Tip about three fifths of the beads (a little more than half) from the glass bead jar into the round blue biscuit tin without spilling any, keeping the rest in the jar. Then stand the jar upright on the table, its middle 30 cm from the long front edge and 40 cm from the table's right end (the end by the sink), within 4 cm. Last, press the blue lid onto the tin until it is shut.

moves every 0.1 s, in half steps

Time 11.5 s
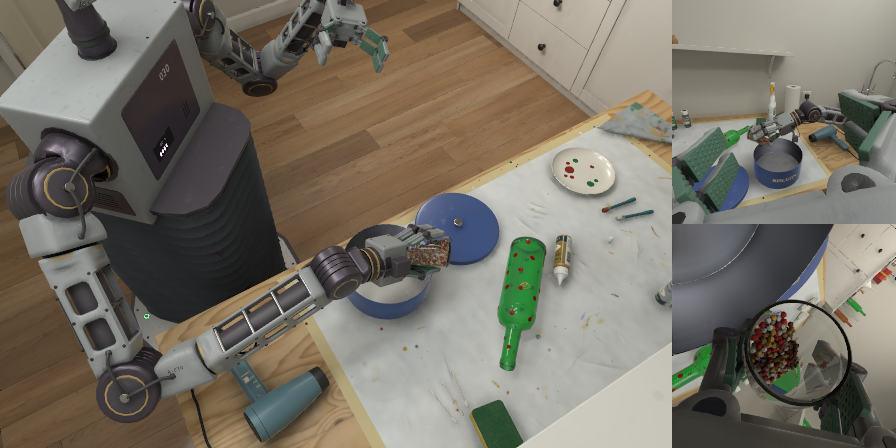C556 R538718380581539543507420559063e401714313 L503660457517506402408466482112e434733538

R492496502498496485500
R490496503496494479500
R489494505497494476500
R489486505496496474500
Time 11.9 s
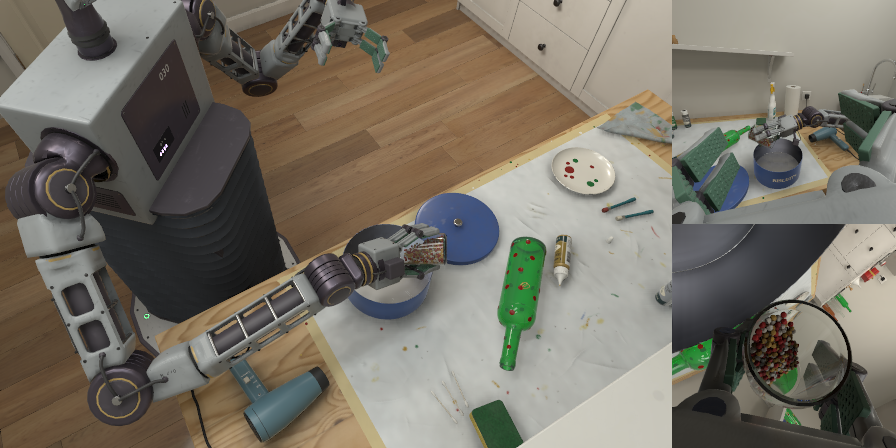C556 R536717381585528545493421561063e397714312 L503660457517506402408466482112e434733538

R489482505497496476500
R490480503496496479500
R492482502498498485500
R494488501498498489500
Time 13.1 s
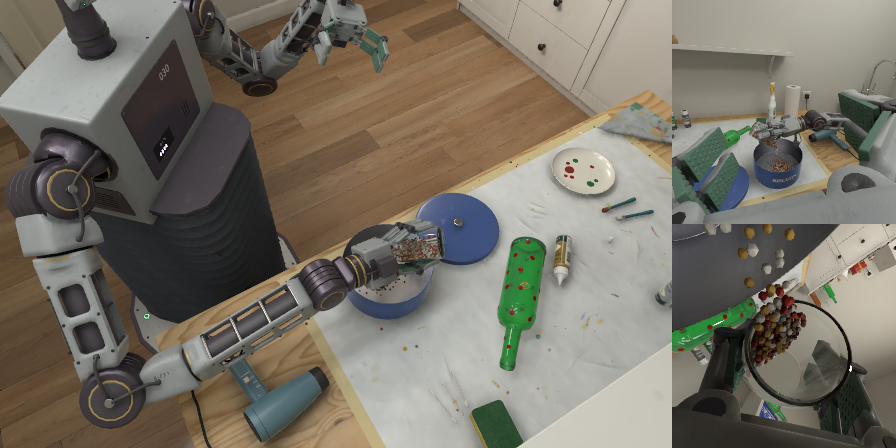C556 R535714381587516547480425563063e394714311 L503660457517506402408466482112e434733538

hold
hold
hold
hold
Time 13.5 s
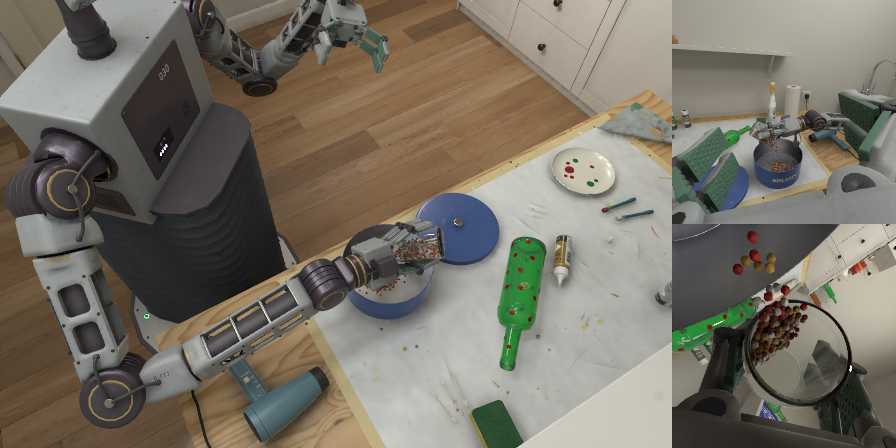C556 R535714381587516547480425563063e394714311 L503660457517506402408466482112e434733538

hold
hold
hold
R497498499502502503500 L499498498
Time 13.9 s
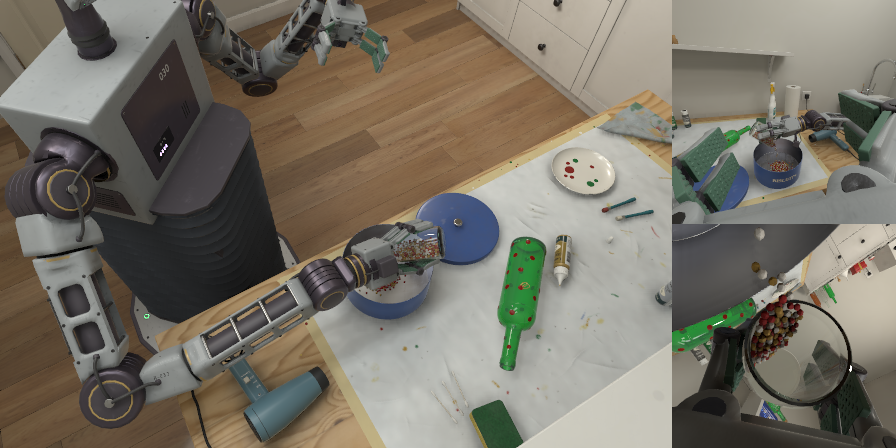C556 R535714381587516547481425563063e394714311 L503660457517506402408466482112e434733538

R499500498503504510500 L501502497503498501500
R503504498504504519500 L506506494505498501500
R507506496504504526500 L511512491508496502495
R510508494504506533500e531500509 L518516487511496503500
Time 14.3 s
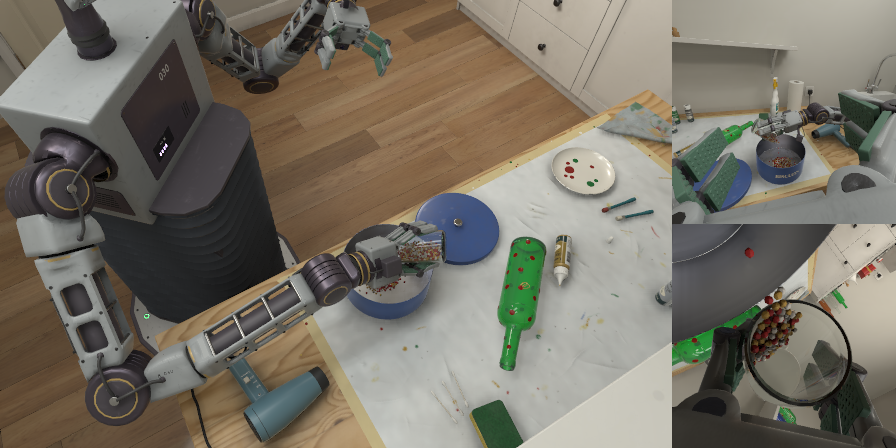C556 R536716381585528545494421561063e396715313 L506662455519511402409465478112e436732539

R509508492506508536500e536498513 L520522483515494505491
R508504490507510538500 L524526481518492506500
R504500488508514537500 L527528479518492506487
R503498489509514534500 L529530478518492506500
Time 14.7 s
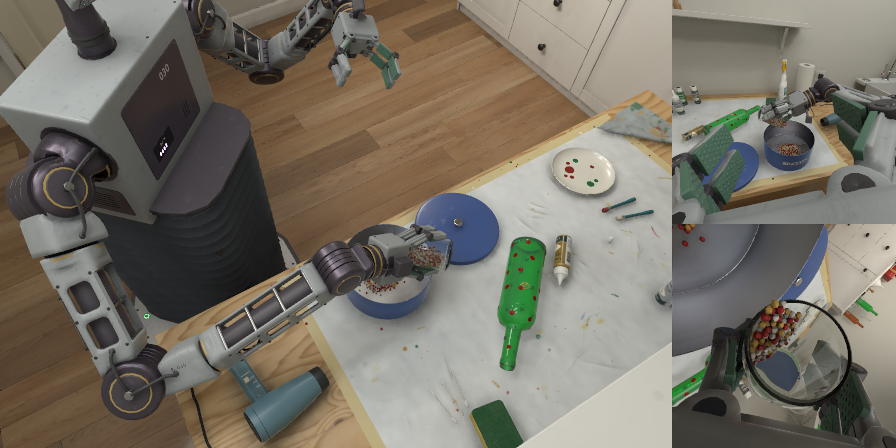C556 R538718379578548540521420556063e403714315 L512668451523524406412465470099e440728543

R502498487511516533500 L529528478519492505492
R500496484512518532500 L530528480520490506500
R496494481515520528500 L530528480520490506496
R491494477517522525500 L527530479519492505500
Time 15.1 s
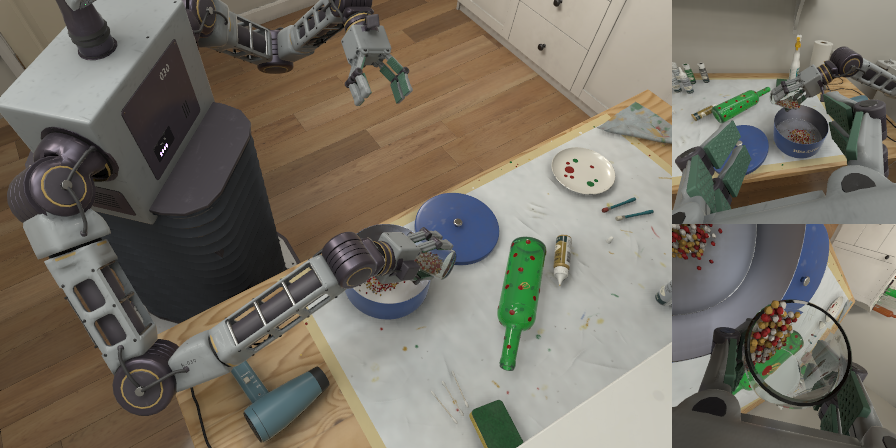C556 R538717375570561536545422543063e409712316 L519675446527538412415466459091e448722547

R486494473521524520500 L527530479519492505497
R482494471524526516500 L528528476520490506500
R481494469524528513500 L529528478520490506496
R481492469525528511500 L529528478518492506500
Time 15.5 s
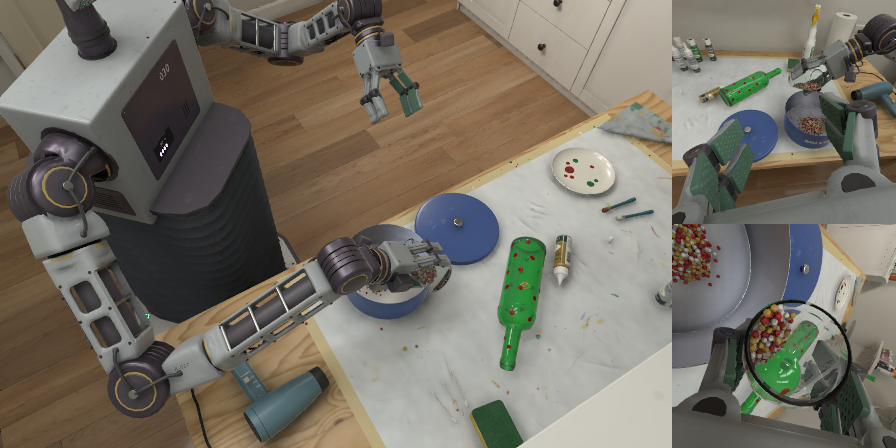C556 R535717369570564533561423519063e407713315 L525682441530552420420468449084e456716547

R480492470524528509500 L529530478518492506496
R480492470524528509500 L529528478519492505500
R481494469525528511500e480516505 L527528479520492506497
R480496467525528511500 L527528479520492506500
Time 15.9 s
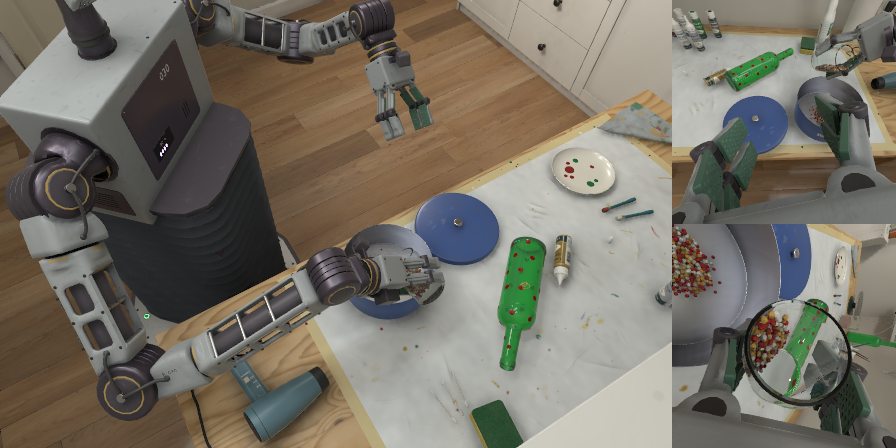C556 R531716362571563531568427492063e401715315 L532689436532564430424472441076e464712543

R480496470525528511500 L529528478519492505496
R480496470525528511500 L529528478519492505500
R481500469525528511500 L527528479519490505496e535492458
R481502469524528509500 L527528479519490505500
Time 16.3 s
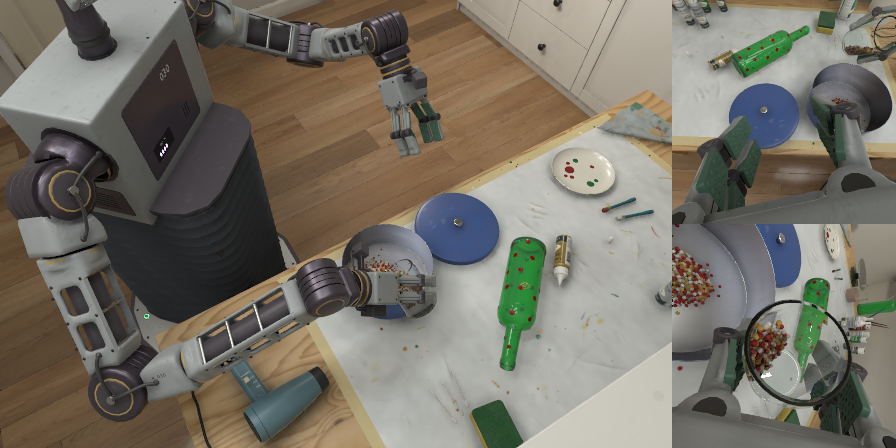C556 R527717356572563527569436465063e396718315 L538696432533574441429478433068e472710535

R480504470524528509500 L529528478518492506497
R480502470525528511500 L530528480518492506500
R481506469525526511500 L528530481520492506496
R481508469525526511500 L529530478520492506500
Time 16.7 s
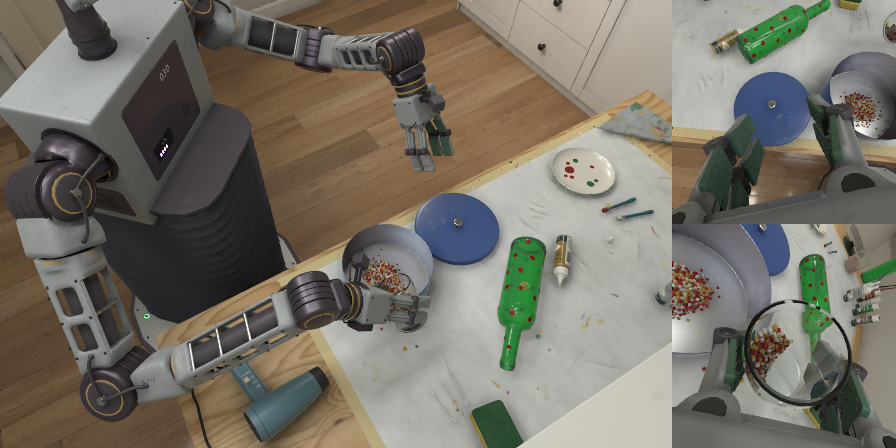C556 R524718350573564525565448444063e391720316 L544702428532582453434484427061e478707527

R480508470523528512500 L530532477519492505496
R480510470523528512500 L530536477519492505500
R481512472524528509500e484518517 L530538480519490505497
R480514470525528511500e485518518 L530540480516492504500
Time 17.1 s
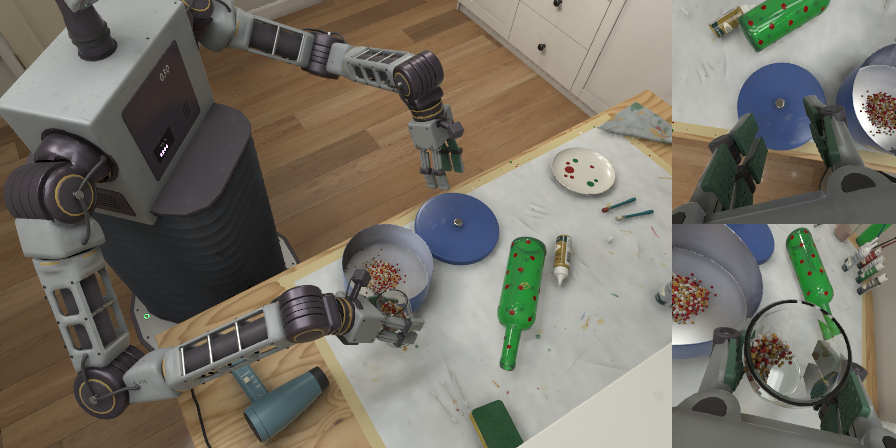C556 R520722343572566522553468421063e387723318 L552711422531590469440493420053e484703517

R480514470525528511500 L530544480516492504500
R481514469523528512500 L528546481515494505500
R481518472523528512500 L526548482512494504497
R481522472525528511500 L522544487508496502500
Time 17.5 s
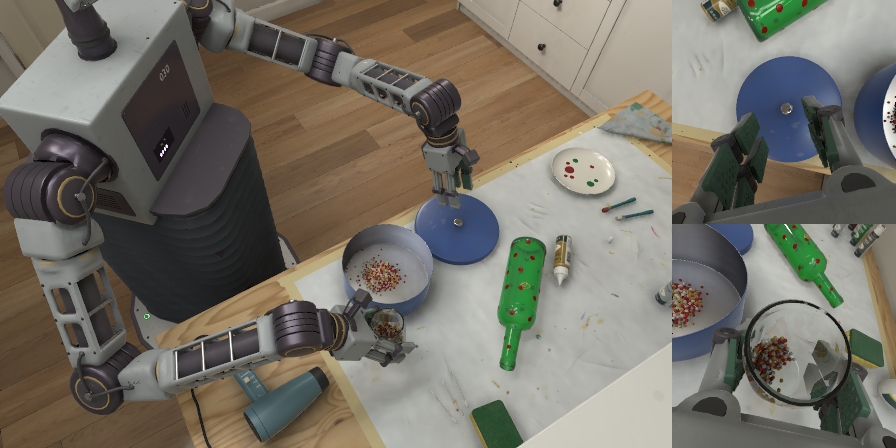C556 R516725337571568519539485409063e383726320 L558720418528593478443498418050e487701508

R482530474524528509500 L514542489504498500500
R486552481517520509500 L510534494
R490568487510514505500e482520525 L507528496
R493560497e486518523 L503518498
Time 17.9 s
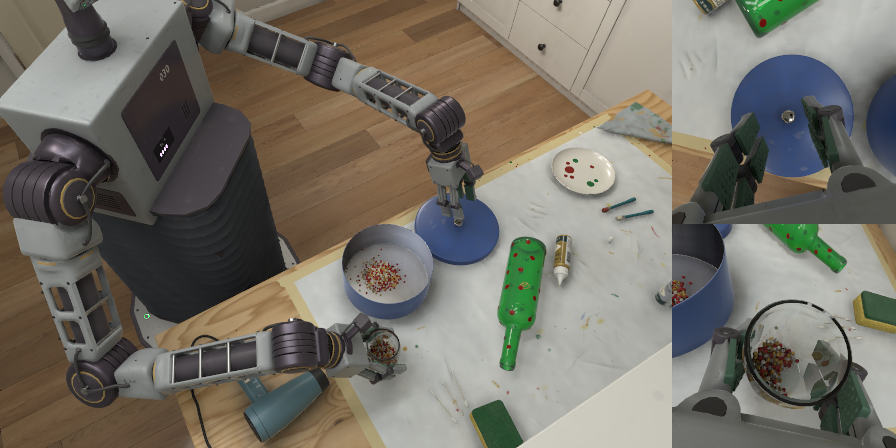C556 R514736332570569518525499403063e379729324 L561728416528594481444500417050e486702505

R496540500 L500510500500500500500
R498518501
R498508501 L498498501
R499500503
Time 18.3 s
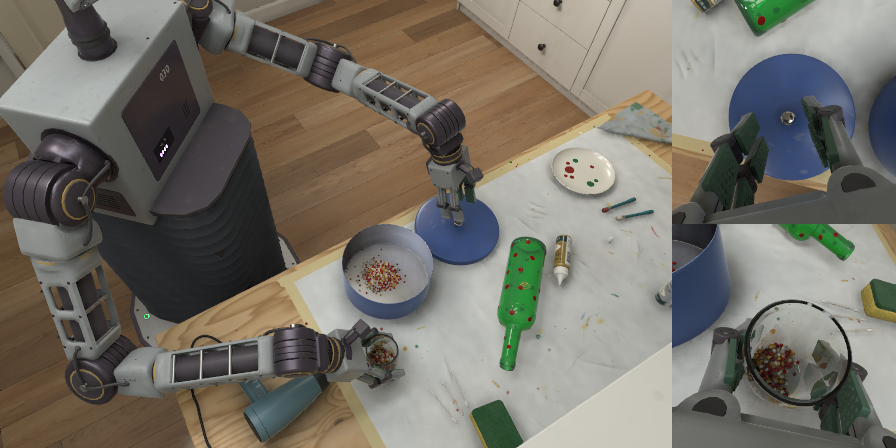C556 R513742331570569517524500403063e377731326 L561730416528594481444500417050e486702504

hold
hold
hold
hold
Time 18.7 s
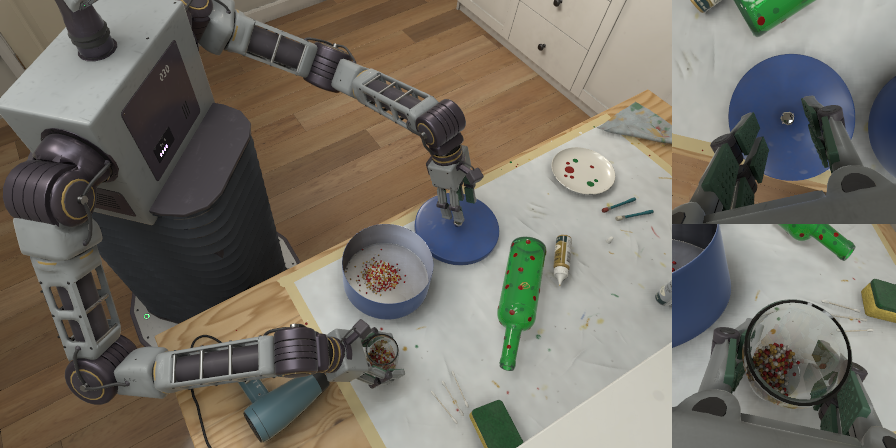C556 R513743332570570517524500403063e377731326 L561730416528594481444500417050e486702504

L498494504
hold
hold
hold
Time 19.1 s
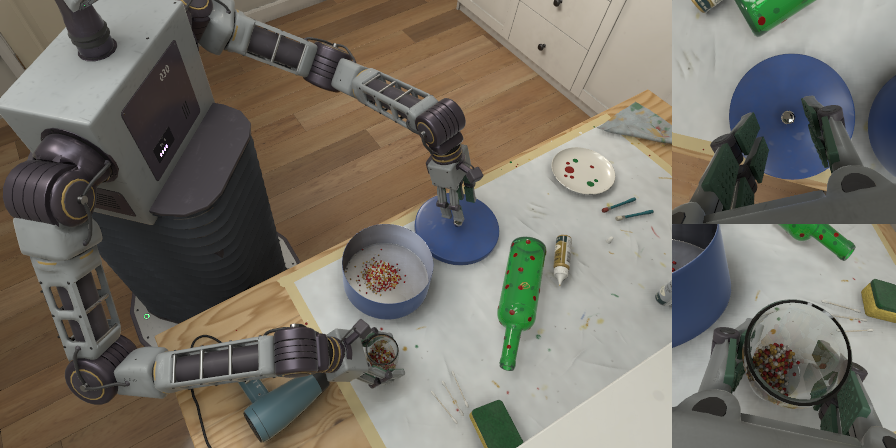C556 R513743332570570517524500403063e377731326 L561730416528594481444500417050e486702505

R498498501500500500532 L500506500500500500497
L505518497500500500491e496508486
L511540491
L515554486500500500493
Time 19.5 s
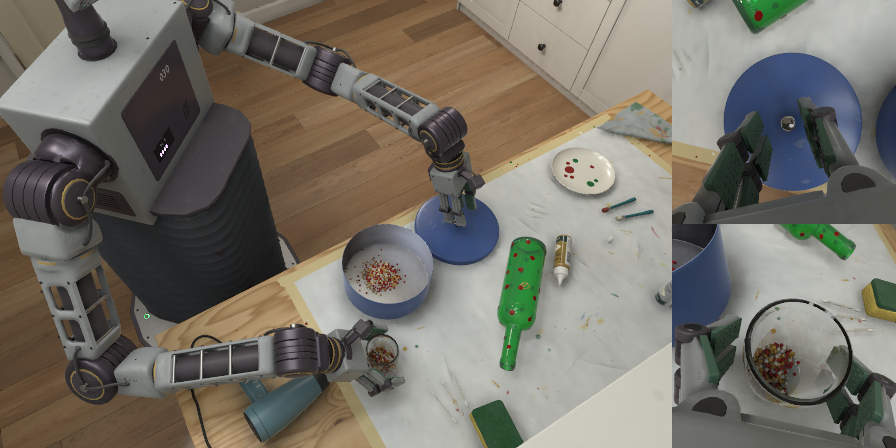C556 R513743332570570517524500403096e377731326 L563736414528594481444500417039e486704503

L514552489
L511538491
L507522496
L503512498
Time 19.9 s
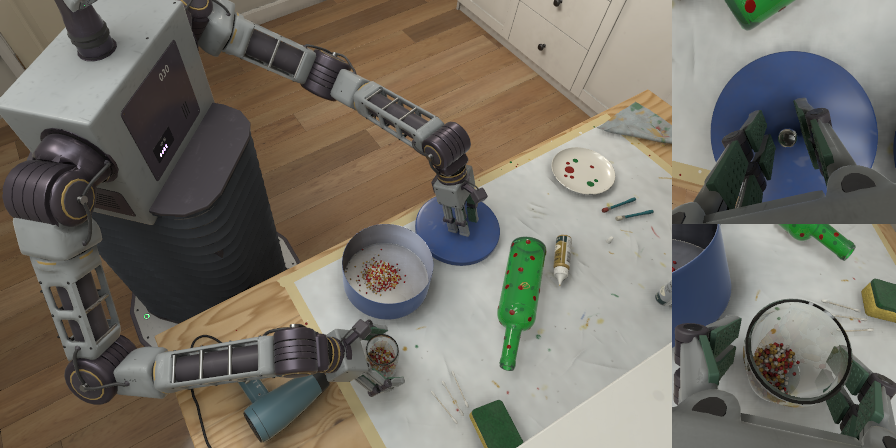C556 R513742332570569517524500403096e377731326 L565743412528594481444500417034e485705500

L501512502499498498490
L501512502499498498490
R501498502 L502512503500500500472
hold
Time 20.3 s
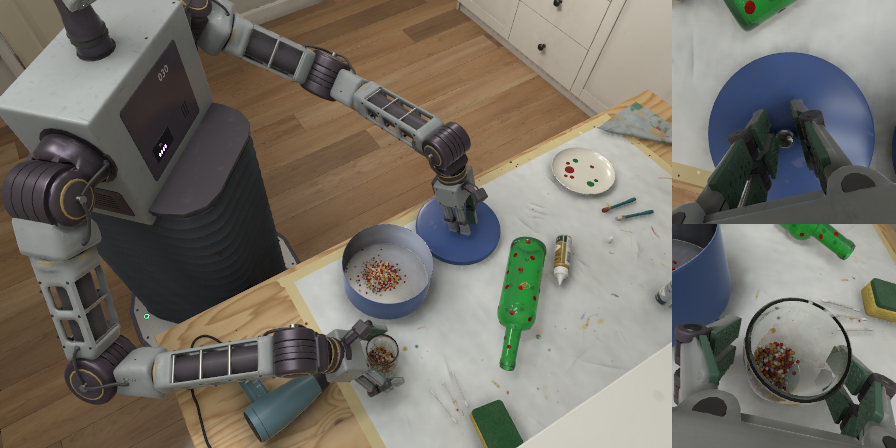C556 R513743332570569517524500403096e377731326 L565742412528594481444499417024e485705499

hold
hold
R498496501
R493490500
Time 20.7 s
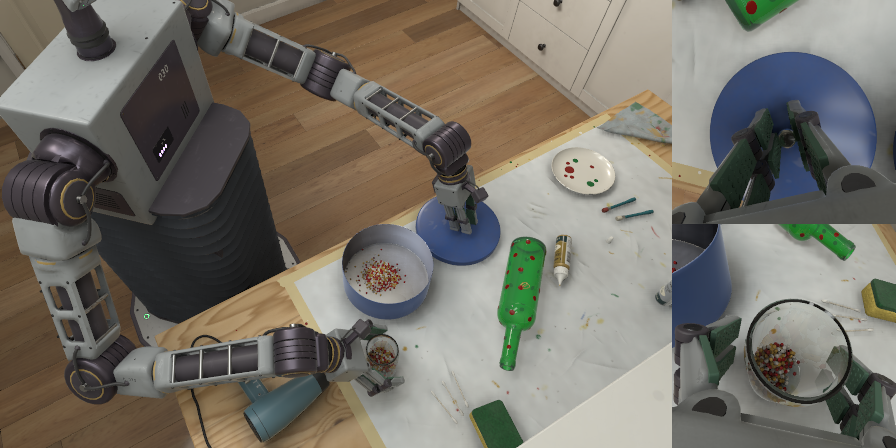C556 R513742332570569517524500403096e377731326 L565743412528594480444499417020e485705499

R485482498
R471468494 L499510503
R456454489500500500503 L499508503
R445440486 L499498503
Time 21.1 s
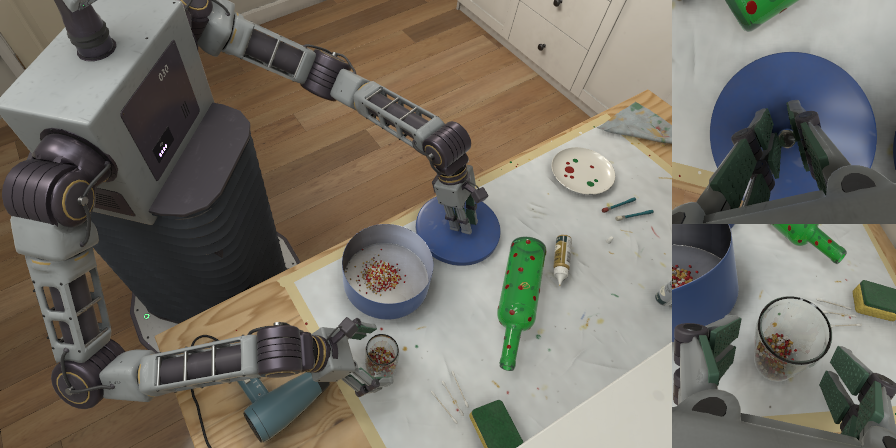C556 R507737330570569517524500403096e372729324 L565743412528594480444499417020e485705499

R441428487500500500508e466486483 L498484501
R446418488e476486484 L498454501
R452414490500500500506 L497422502
R461418493 L492400498
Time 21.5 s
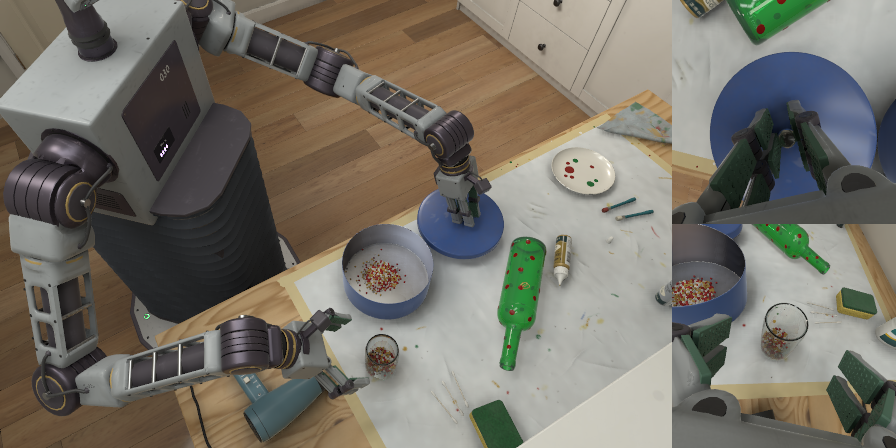C556 R495719327570569517524500403110e366726320 L565732412528594481444500417020e487702500

R469430495500500500503 L482400490500502500500e516470483
R479448496 L460414473500508500500e510480478
R487466498 L439440457500514500500e504492476
R494484501 L423468446500516500500
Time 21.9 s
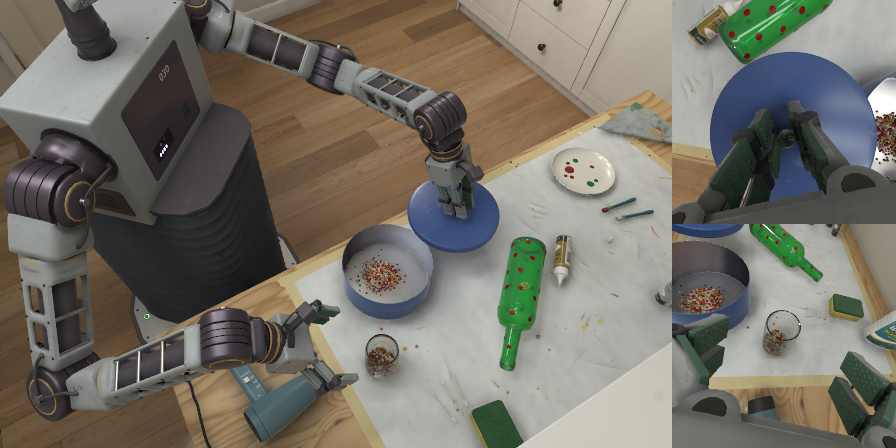C556 R491710326570569517524500403112e366723317 L556717405527594479439500421020e489698497

L416490443500516500500
L413502441500516500500
L414504440500518500500
L414504440501518502500
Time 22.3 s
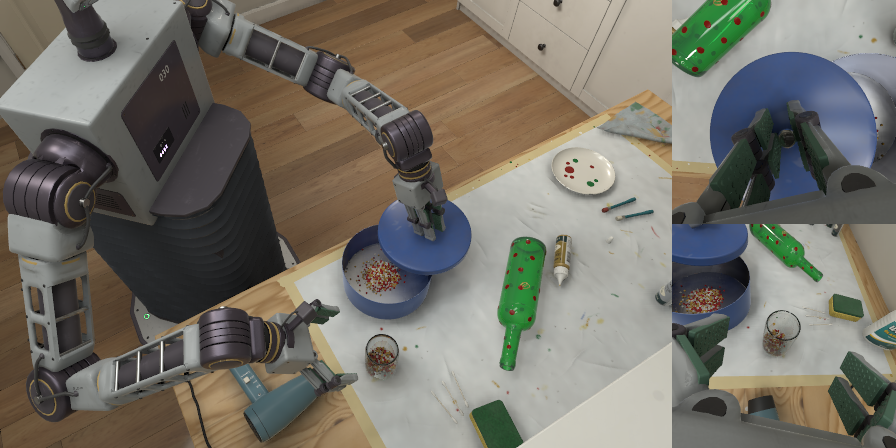C556 R491710326570569517524500403112e366723317 L538718392525594476429501429020e487701492

L415502441498518501500e486516462
L420502445498516501500
L432502453498514501500
R499496503 L450500467500510500500
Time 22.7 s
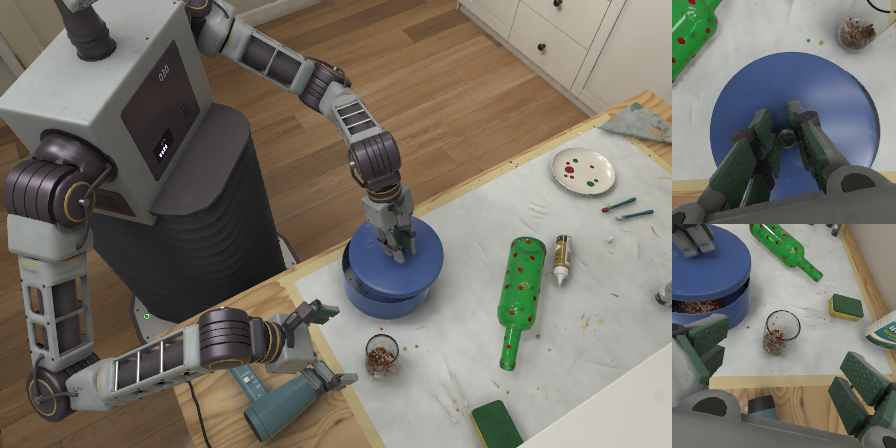C556 R491710326570569517524500403112e366723317 L523719381522594473422500437020e485703486

L470500481500506500500
L486498492
hold
hold
L498500504
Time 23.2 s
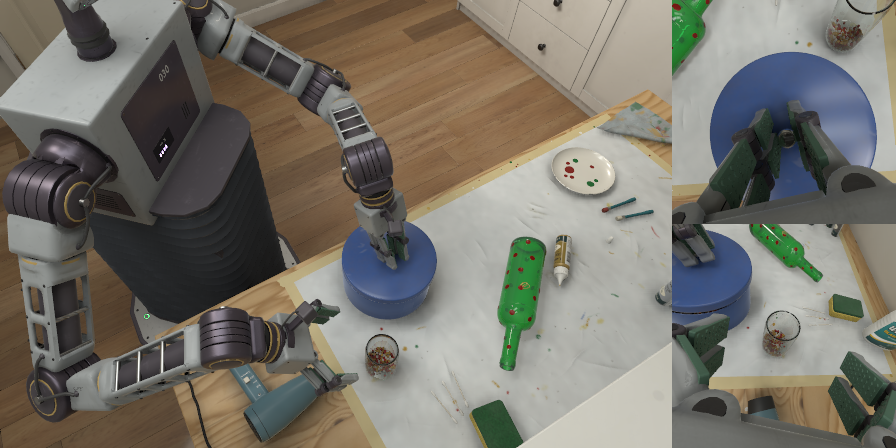C556 R492710326570569517524500403112e366723317 L520719379521594473421500439020e484704484

L496504505
L496508505
L496510505
L498514504
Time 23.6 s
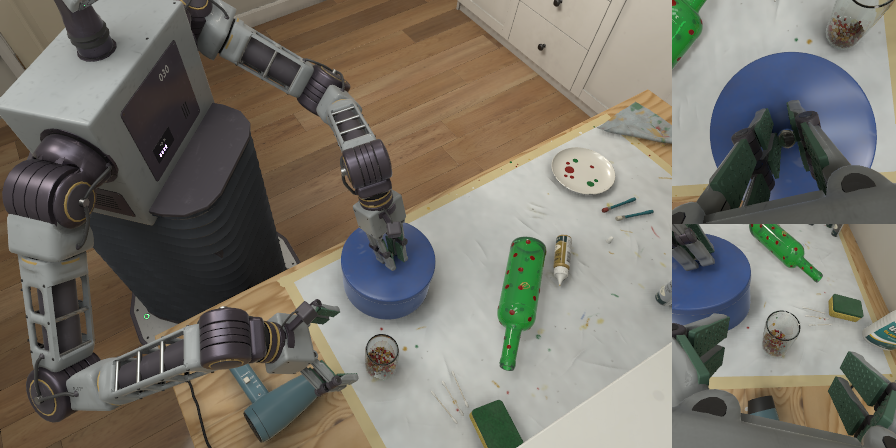C556 R492710326570569517524500403112e366723317 L520722379521594473421500439020e484705485

L498514504
L499516503
L499514503
L499514503
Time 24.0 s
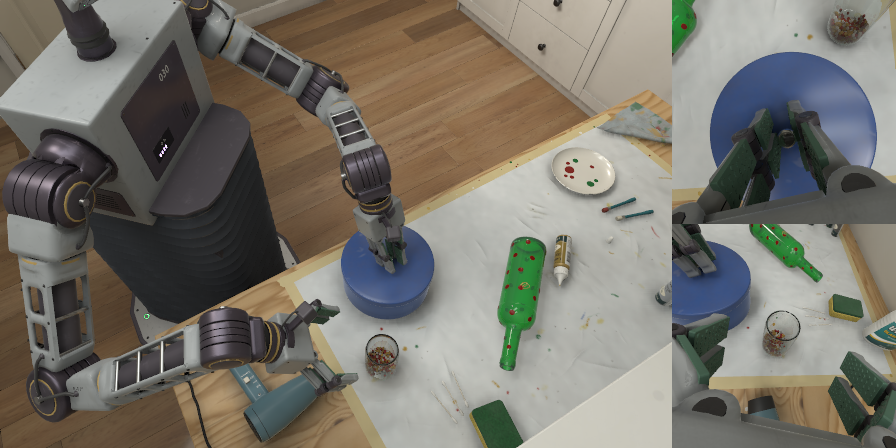C556 R491710326570569517524500403112e366723317 L520725379521594473421500439020e483706486

L499516503
L499520503
L499522503
hold
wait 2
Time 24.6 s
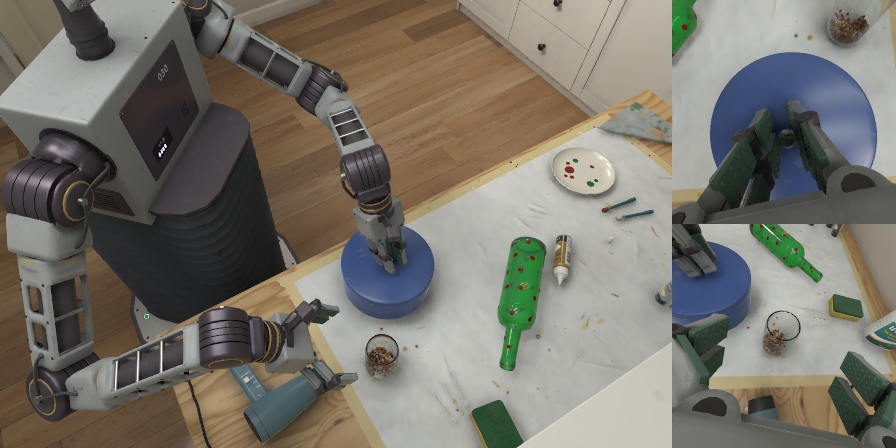C556 R491710326570569517524500403112e366723317 L520725379521594472421500439020e483706486

L499512503
L499502503501500502522
hold
hold
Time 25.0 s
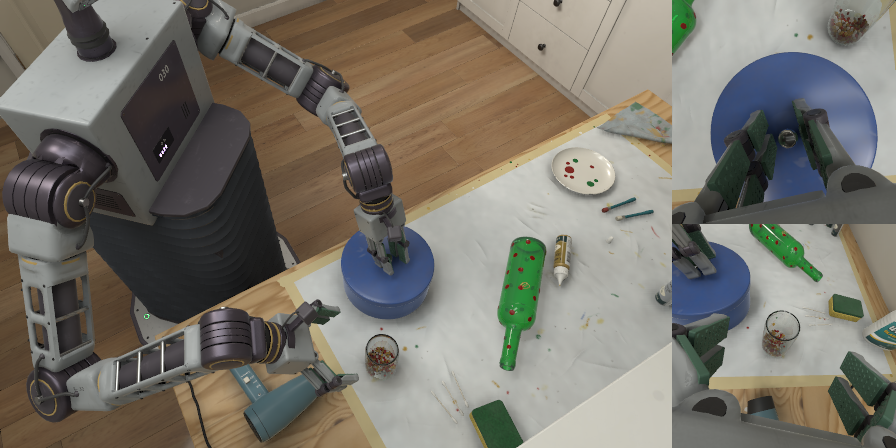C556 R492710326570569517524500403112e366723317 L520725379520594473421499439039e483706486

L497500502
L497498502499500498504
L494488506
L492476510500500500514
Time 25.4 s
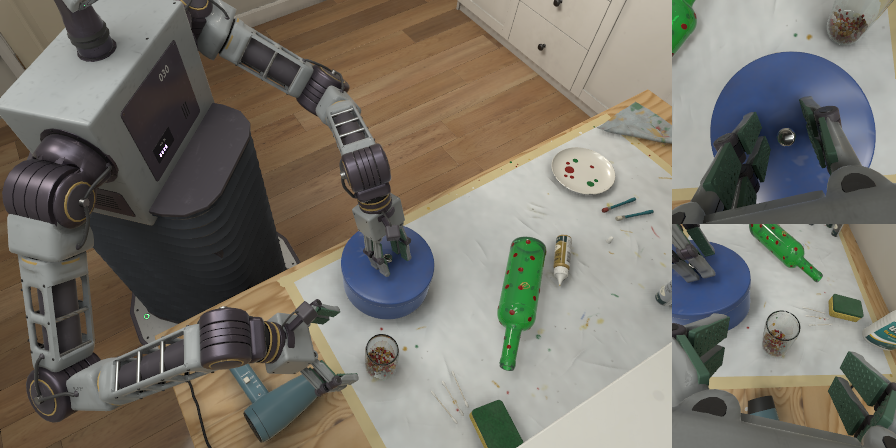C556 R492710326570569517524500403112e366723317 L519724380521594473421500439049e483706486

L489450516e517474509
L482430525500500500530e525462515
L477412535e531452524
L469410542500500500537e531446528
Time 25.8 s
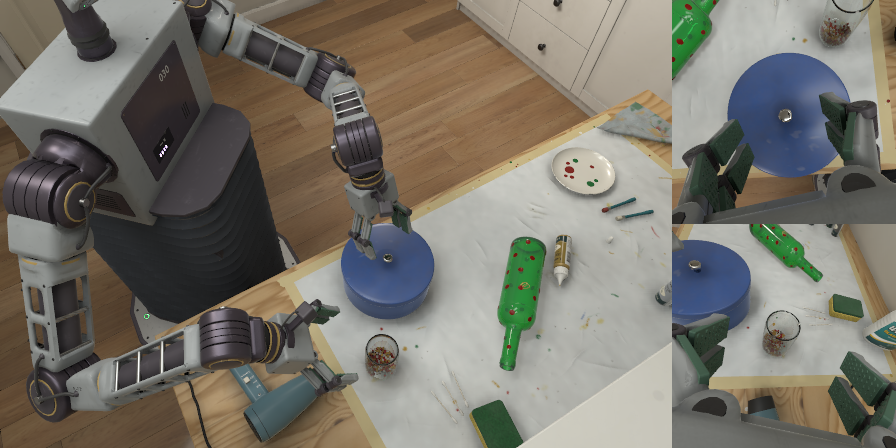C556 R492710326570569517524500403112e366723317 L515709385521594472421500439088e488699490

L469414542e533436531
L472426538501500502517e530436533
L480446529e522446524
R498496501 L487464517e514462515
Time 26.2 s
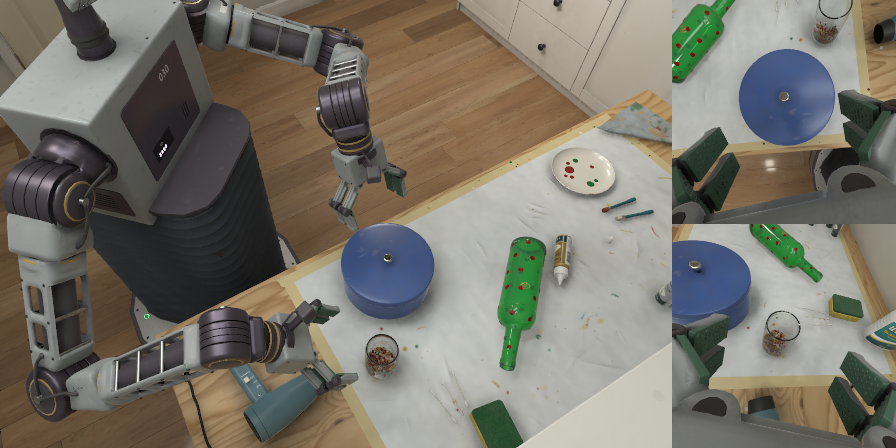C556 R492710326570569517524500403112e366723317 L510696391521594473421500439112e493687497

L492484510
hold
hold
hold
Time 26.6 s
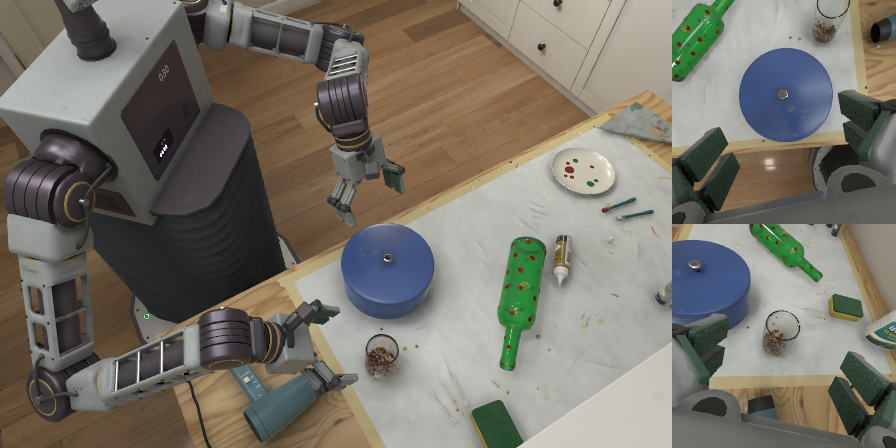C556 R491710326570569517524500403112e366723317 L510695392521594473421500439112e494685498

hold
hold
hold
hold
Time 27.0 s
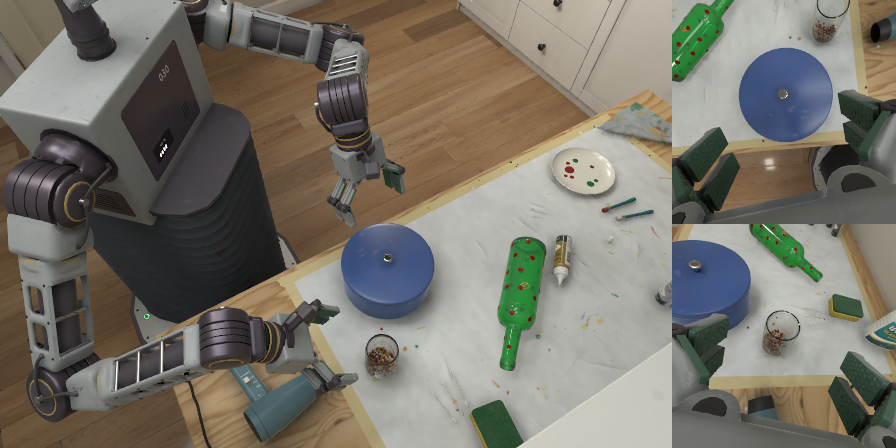C556 R491710326570569517524500403112e366723317 L510695392521594473421500439112e494685497

done
